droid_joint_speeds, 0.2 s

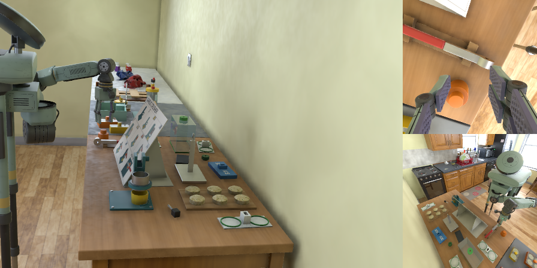R joints -103 107 61 119 59 105 48, 504 222 132, 0 -1 -100, -95 -30 1, 50. Torso joints 604. Base. Camera 305 -1812 669, 30 91 -27, 95 -29 9

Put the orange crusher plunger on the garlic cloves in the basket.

[-0.21, 0.06, 0.33, -0.39, 0.22, -0.11, 0.70, 0.59, 0.000, 0.000, 0.000, 0.00]
